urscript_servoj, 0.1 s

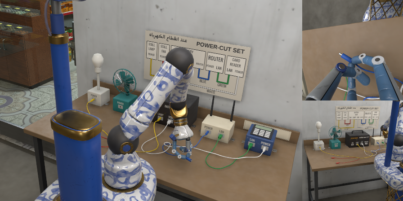R joints 41 32 42 128 127 -57 160, 363 -121 67, -21 -37 -91, 45 79 -42, 14, tips 0 28 100, 8 2 135, -9 2 136. Torso joints 534. Base. Camera -720 -561 894, 78 45 -43, 52 -85 4
servoj([0.7181, 0.5535, 0.7367, 2.2264, 2.2087, -0.9937, 2.7940])
rq_move(230)
set_thumb([0.000, 0.028, 0.100])
set_index([0.008, 0.002, 0.135])
set_middle([-0.009, 0.002, 0.136])
set_torso([0.534])
set_base([0.000, 0.000, 0.0000])

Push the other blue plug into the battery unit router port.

servoj([0.6816, 0.5666, 0.8058, 2.2088, 2.1326, -1.0073, 2.6787])
rq_move(255)
set_index([-0.002, 0.001, 0.130])
set_middle([0.000, 0.001, 0.131])
